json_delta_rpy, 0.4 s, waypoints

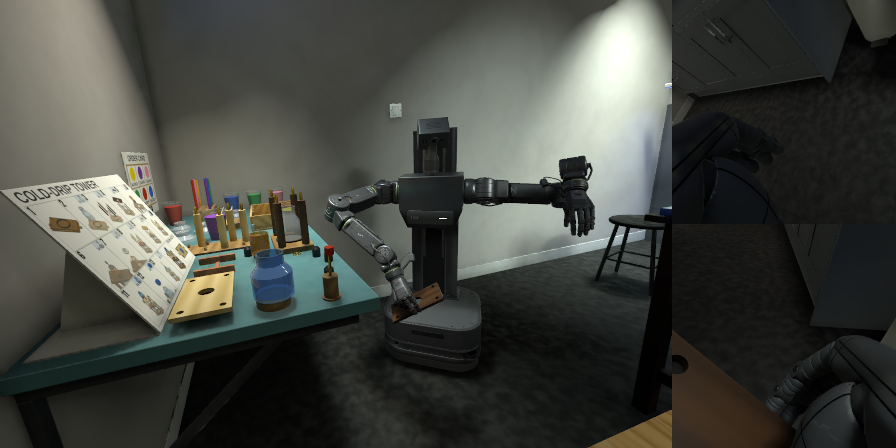R 529 3 501, -17 45 -87, 97 24 -7, 23, tips 11 14 104, 20 50 105, 5 50 106, -9 36 47, -18 35 43. L 353 445 745, 0 0 -100, -100 0 0, 81, tips 13 10 103, 18 -89 104, 3 -90 105, -11 -90 102, -24 -88 86. Base. Camera 1465 147 1032, -89 -39 -24, -39 92 -7

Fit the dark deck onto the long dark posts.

{"right": {"position": {"x": 28.7, "y": 13.6, "z": 79.1}, "rotation": {"roll": 17.0, "pitch": 16.2, "yaw": -15.0}, "grip": 0.11, "thumb": {"thumb_x": 3.5, "thumb_y": 25.0, "thumb_z": -6.0}, "index": {"index_x": -1.9, "index_y": -11.4, "index_z": -4.2}, "middle": {"middle_x": -0.3, "middle_y": -10.5, "middle_z": -4.6}, "ring": {"ring_x": -0.2, "ring_y": 0.3, "ring_z": -0.1}, "little": {"little_x": 0.3, "little_y": 0.0, "little_z": 0.0}}, "left": {"position": {"x": 0.1, "y": 0.1, "z": 0.2}, "rotation": {"roll": 0.1, "pitch": 0.0, "yaw": 0.0}}, "base": {"forward": 0.1, "left": -0.1, "turn_left": 0.0}}
